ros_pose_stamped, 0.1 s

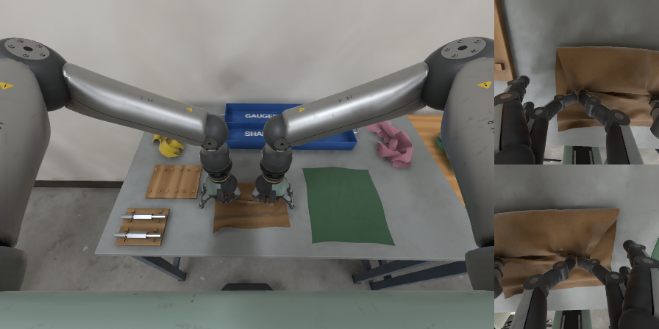R 437 -70 33, 0 1 -100, 0 -100 -1, 0, tips 0 -11 144, 23 78 145, 0 7 144, -23 78 145. L 440 73 31, -1 -1 -100, -1 -100 2, 0, tips 0 11 144, 23 -78 145, 0 -6 144, -23 -77 145. Base. Head 0 54. Camera 128 0 669, 58 0 -81, 0 -100 0
right_pose: {position: {x: 0.4373, y: -0.0698, z: 0.0330}, orientation: {x: -1.000, y: 0.001, z: 0.002, w: 0.003}}
right_gripper: {position: 0.0004}
right_thumb: {thumb_x: 0.0000, thumb_y: -0.0110, thumb_z: 0.1438}
right_index: {index_x: 0.0230, index_y: 0.0775, index_z: 0.1449}
right_middle: {middle_x: 0.0000, middle_y: 0.0071, middle_z: 0.1441}
right_ring: {ring_x: -0.0230, ring_y: 0.0777, ring_z: 0.1454}
left_pose: {position: {x: 0.4400, y: 0.0725, z: 0.0313}, orientation: {x: 1.000, y: -0.004, z: -0.003, w: 0.007}}
left_gripper: {position: 0.0000}
left_thumb: {thumb_x: 0.0000, thumb_y: 0.0112, thumb_z: 0.1438}
left_index: {index_x: 0.0230, index_y: -0.0782, index_z: 0.1448}
left_middle: {middle_x: 0.0000, middle_y: -0.0057, middle_z: 0.1436}
left_ring: {ring_x: -0.0230, ring_y: -0.0772, ring_z: 0.1454}
base: {forward: 0.0000, left: 0.0000, turn_left: 0.000}
head: {pan: -0.001, tilt: 0.949}

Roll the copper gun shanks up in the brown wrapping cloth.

right_pose: {position: {x: 0.4381, y: -0.0698, z: 0.0249}, orientation: {x: -1.000, y: 0.001, z: 0.002, w: 0.002}}
right_gripper: {position: 0.0000}
right_thumb: {thumb_x: 0.0000, thumb_y: 0.0014, thumb_z: 0.1382}
right_index: {index_x: 0.0230, index_y: 0.0784, index_z: 0.1448}
right_middle: {middle_x: 0.0000, middle_y: -0.0084, middle_z: 0.1366}
right_ring: {ring_x: -0.0230, ring_y: 0.0783, ring_z: 0.1451}
left_pose: {position: {x: 0.4416, y: 0.0727, z: 0.0241}, orientation: {x: 1.000, y: -0.004, z: -0.003, w: 0.007}}
left_thumb: {thumb_x: 0.0000, thumb_y: -0.0017, thumb_z: 0.1379}
left_index: {index_x: 0.0230, index_y: -0.0778, index_z: 0.1450}
left_middle: {middle_x: 0.0000, middle_y: 0.0084, middle_z: 0.1368}
left_ring: {ring_x: -0.0230, ring_y: -0.0771, ring_z: 0.1454}
base: {forward: 0.0001, left: 0.0000, turn_left: 0.000}
head: {pan: -0.003, tilt: 0.949}
